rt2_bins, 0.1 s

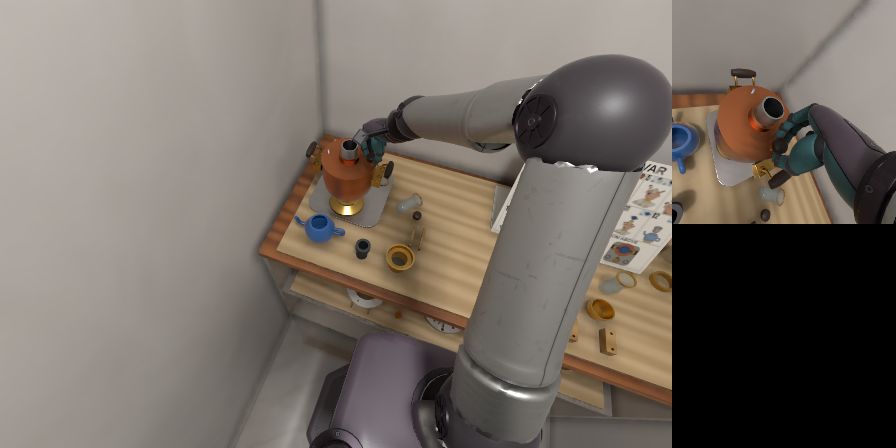R 568 289 257, 0 0 -100, 73 68 0, 22, tips 15 27 125, 24 65 126, 7 65 126, -10 40 66, -21 39 59. Base. Camera 6 179 858, 48 18 -86, 35 -94 0

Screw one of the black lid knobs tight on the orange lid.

0 128 128 128 128 128 127 238 129 134 126 128 126 127 128 127 127 128 128 127 128 128 127 128 128 128
